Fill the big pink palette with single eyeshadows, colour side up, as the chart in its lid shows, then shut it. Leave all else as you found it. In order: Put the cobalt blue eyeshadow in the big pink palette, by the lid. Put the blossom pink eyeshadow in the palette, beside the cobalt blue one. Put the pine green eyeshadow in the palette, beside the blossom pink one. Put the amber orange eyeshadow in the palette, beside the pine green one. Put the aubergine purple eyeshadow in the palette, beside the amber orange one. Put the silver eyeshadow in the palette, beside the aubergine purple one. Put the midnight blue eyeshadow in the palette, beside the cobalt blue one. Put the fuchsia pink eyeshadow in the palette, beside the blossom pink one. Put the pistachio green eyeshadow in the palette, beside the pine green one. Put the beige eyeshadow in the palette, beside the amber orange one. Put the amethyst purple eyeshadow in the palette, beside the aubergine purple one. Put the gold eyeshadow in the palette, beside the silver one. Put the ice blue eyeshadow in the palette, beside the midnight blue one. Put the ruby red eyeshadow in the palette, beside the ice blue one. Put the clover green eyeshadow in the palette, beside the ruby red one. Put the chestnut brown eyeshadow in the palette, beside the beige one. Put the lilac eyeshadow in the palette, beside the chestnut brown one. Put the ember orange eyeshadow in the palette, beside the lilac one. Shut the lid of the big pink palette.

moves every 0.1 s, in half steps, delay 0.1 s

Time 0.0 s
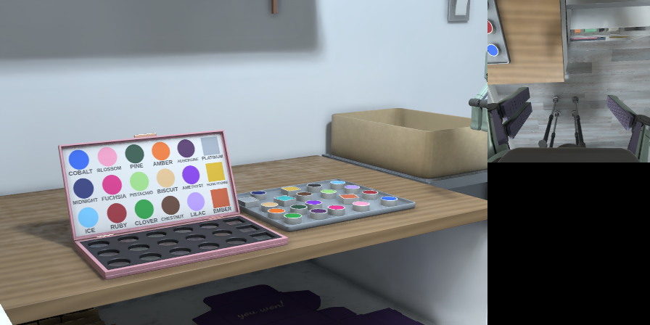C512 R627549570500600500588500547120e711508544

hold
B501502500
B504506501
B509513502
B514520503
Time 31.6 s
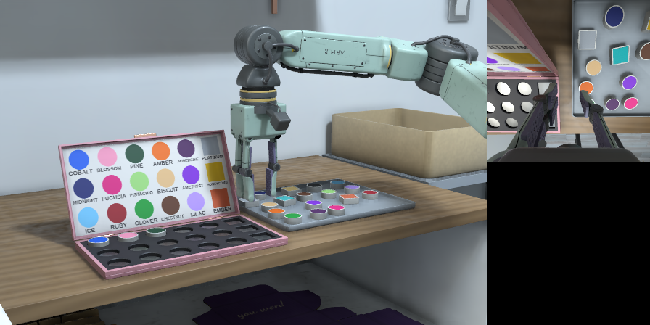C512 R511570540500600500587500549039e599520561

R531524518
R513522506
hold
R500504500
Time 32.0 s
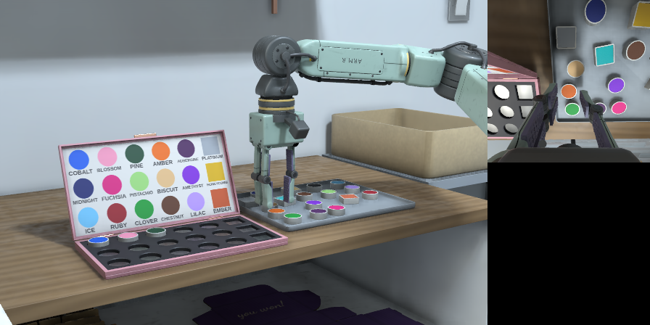C512 R516574542500600500587500549039e603522562

hold
hold
R500512500
R500522500
R500520500
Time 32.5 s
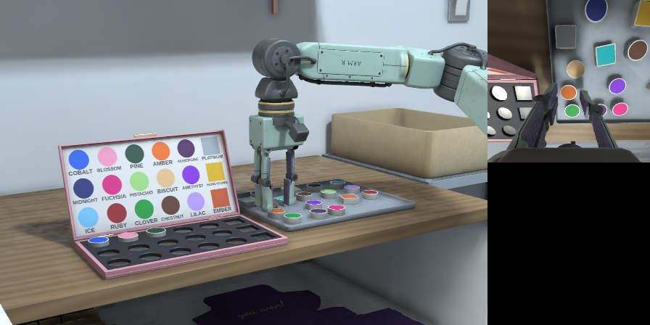C512 R516577542500600500587500549039e603523562

R500510500500500500489
hold
R500500500
hold
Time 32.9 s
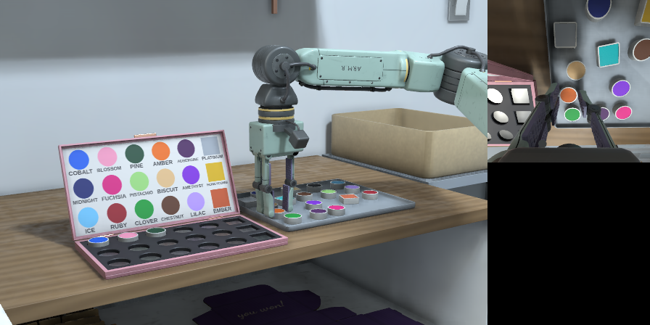C512 R516578542500600500587500549031e603524563

hold
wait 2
R498484500
R493468497
R475458483
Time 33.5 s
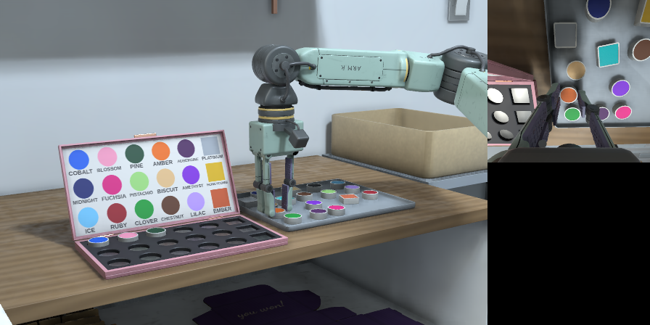C512 R515575542500600500587500549030e603522562

R453458471
R431470458
R418484452
R411496447
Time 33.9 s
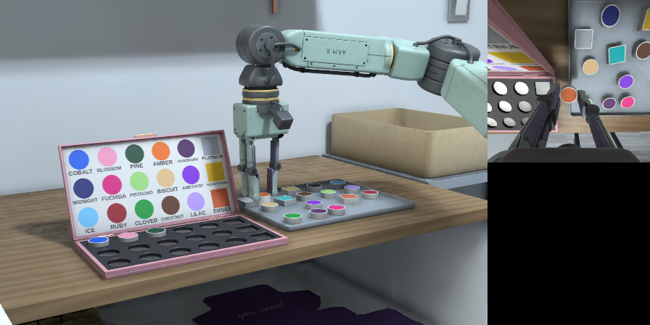C512 R505568536501600500587499549030e588518560

R409500445500500502500
R411502447
R414506450
R425516457
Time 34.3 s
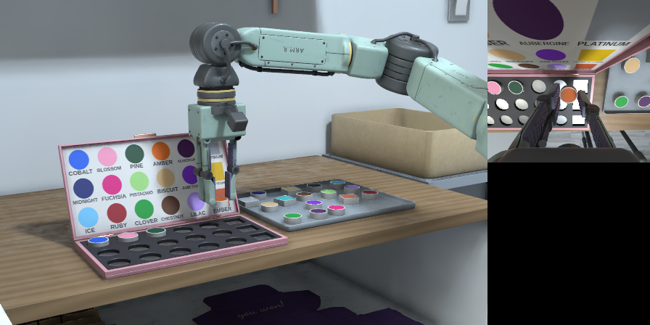C512 R486568524501600500587499549030e568518553

R444524466
R469524480
R489520496
hold
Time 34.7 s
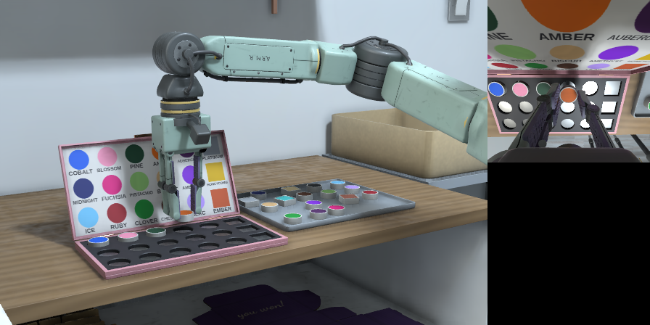C512 R476572518501600500587499549030e560520550

R500504500
hold
hold
R500508500
R500516500
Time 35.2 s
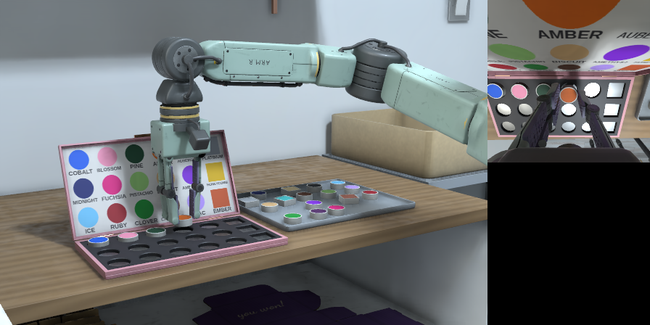C512 R476573518500600500587500549030e560520550

R500520500
R500514502
R500508502
hold
